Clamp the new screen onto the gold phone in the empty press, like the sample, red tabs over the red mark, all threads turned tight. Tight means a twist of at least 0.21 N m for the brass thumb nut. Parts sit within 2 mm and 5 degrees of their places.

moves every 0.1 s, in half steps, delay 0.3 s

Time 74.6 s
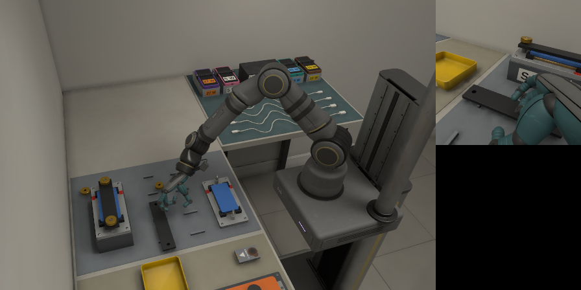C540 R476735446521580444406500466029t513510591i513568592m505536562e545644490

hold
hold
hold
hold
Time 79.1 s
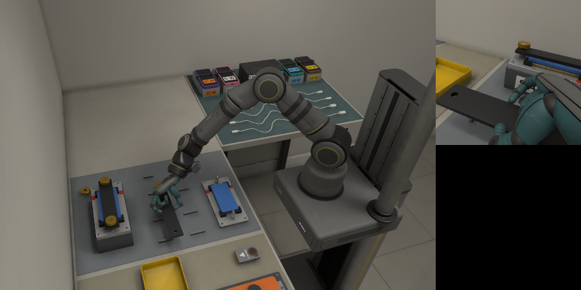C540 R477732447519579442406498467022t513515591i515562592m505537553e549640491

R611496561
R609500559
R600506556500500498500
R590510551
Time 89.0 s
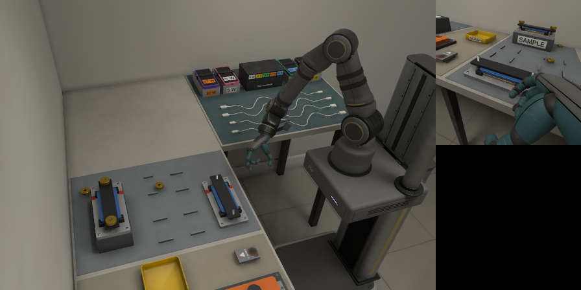C540 R548732498522579443406502467056t515498603i515585604m504549594e599628522

hold
Rt499501500i500497501m500501499
R484494500500502500500t499507501i500492501m500492500
R464488498500504500500t500513501i500487501m500488500
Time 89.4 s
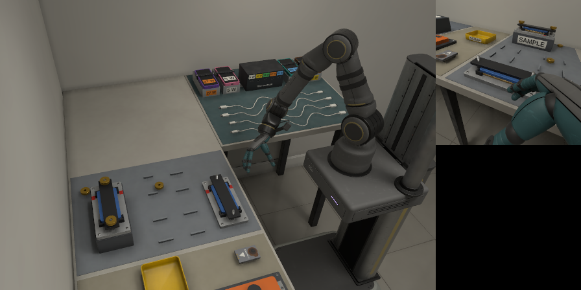C540 R548732498522579443406502467080t513490603i520589604m505588606e599628522

R433484497500510500500t500515501i500489500m500488500
R407486495500514500500t500512500i500490499m500488500
R387488495502520502500t500504500i500501500m500497500
R377492492502526502500t500509500i500496500m500495500
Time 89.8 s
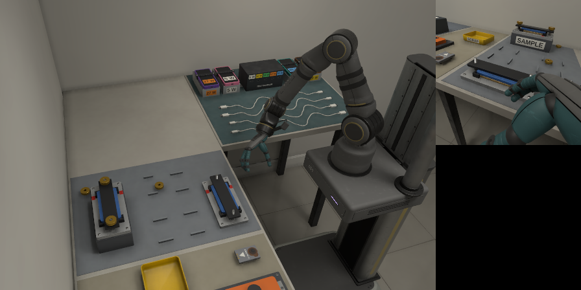C540 R543730497521579443405502469062t513501605i520576606m505577605e598628521

R373496493502532502500t500504500i500496500
R371500493502536502500t500504500i500496500m500496500e458530502
R371502493502540502500t500500499i500500499m500499500
R371504493502546504500t500510499i500496500m500495499
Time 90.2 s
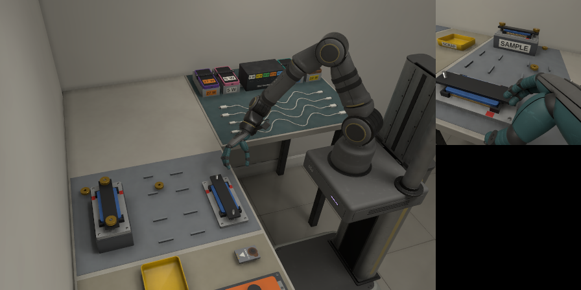C540 R520729496511580441401502484046t513510605i520570605m505569605e591632521

R372508491502550504500t499500500i500498500m500499500
R372512491504556504500t500499500i500498500
R374516491504560502500
R376520490504564500500t500498500
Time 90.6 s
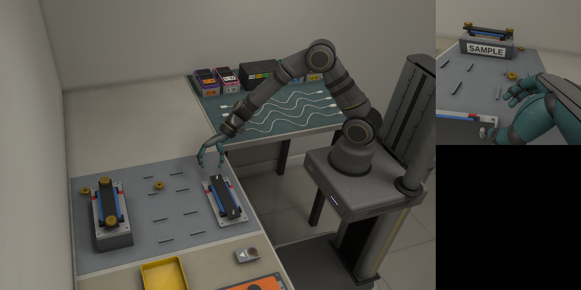C540 R498730495495581441401501510040t513514604i520568605m505567605e583637520

R388528489504562498500
R398530488504560500500
R418528488504552502500
R440526488504540504500
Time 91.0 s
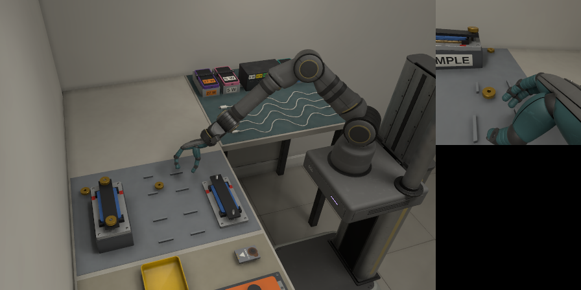C540 R479733493478582447409501541043t513512604i520568605m505567605e574645513

R467518493504526502500
R486510497
hold
hold
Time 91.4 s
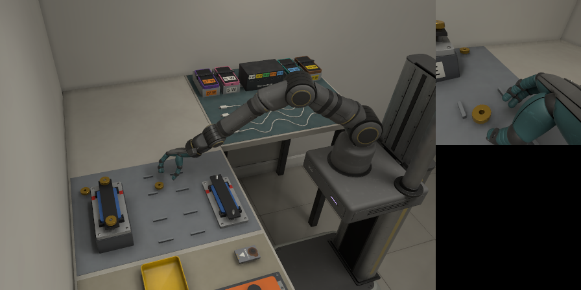C540 R467738491465583456422500563043t513511604i520568605m505567605e567652493

hold
R493508491
R486516483500502500500
R479524476
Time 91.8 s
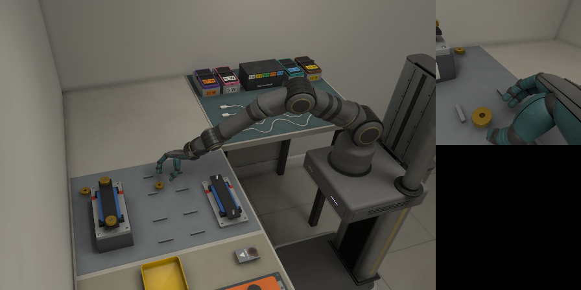C540 R467739491464583457423500564043t513511604i520568605m505567605e567653491

R479526476
R482526478500500502500
R486524481
R491518489
